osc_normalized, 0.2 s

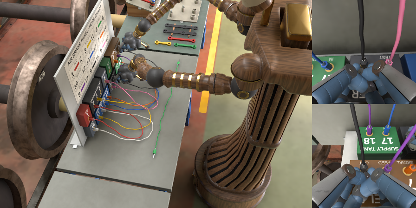R 879 -308 203, 57 -1 -82, 59 70 40, 0, tips 0 28 134, -29 2 100, 0 25 179, -25 0 179. L 880 -135 69, 57 -2 -82, -54 74 -40, 0, tips 0 -28 134, -29 -2 100, 0 -25 179, -25 0 179. Base. Camera 221 1337 1705, 17 -62 -77, -98 -22 -4

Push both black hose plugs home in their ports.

[-0.054, -0.001, -0.008, 0.000, 0.000, 0.000, 1.00, 0.000, 0.000, 0.000, 0.000, 0.000, 0.000, 0.000, 0.000, 0.000, 0.000, 0.000, 0.000, -0.060, 0.000, -0.008, -0.013, 0.001, 0.028, 1.00, 0.000, 0.000, 0.000, 0.000, 0.000, 0.000, 0.000, 0.000, 0.000, 0.000, 0.000, 0.000, 0.000, 0.000, 0.000]
